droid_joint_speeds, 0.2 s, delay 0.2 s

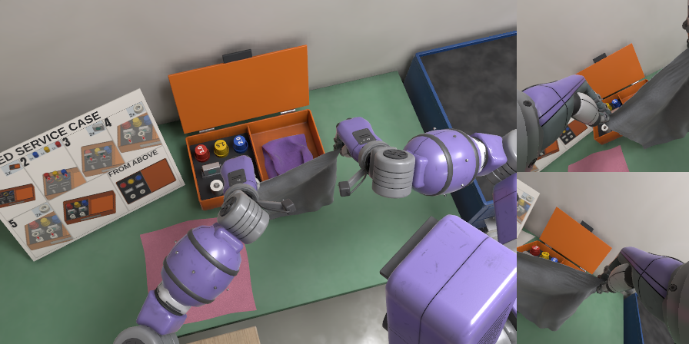R joints 98 35 -65 125 43 -107 77, 484 -77 290, 21 -1 -98, 97 -9 21, 0, tips 14 42 126, 25 49 125, 7 52 126, -10 43 56. L joints 87 52 -56 124 52 -80 60, 502 127 256, 15 -16 -98, -98 10 -17, 0, tips 15 -40 125, 22 -49 125, 4 -47 125, -12 -47 121. Torso joints 493. Base. Camera 69 255 1300, 39 -13 -91, -38 -93 -3

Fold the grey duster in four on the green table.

[0.10, 0.03, -0.16, -0.06, 0.15, 0.07, 0.13, 1.00, 0.000, 0.000, 0.000, 0.000, 0.000, 0.000, 0.000, 0.000, 0.000, 0.000, 0.000, 0.000, 0.19, -0.16, -0.09, -0.09, -0.04, -0.26, -0.11, 1.00, 0.000, 0.000, 0.000, 0.000, 0.000, 0.000, 0.000, 0.000, 0.000, 0.000, 0.000, 0.000, -0.001, 0.000, 0.000, 0.00]
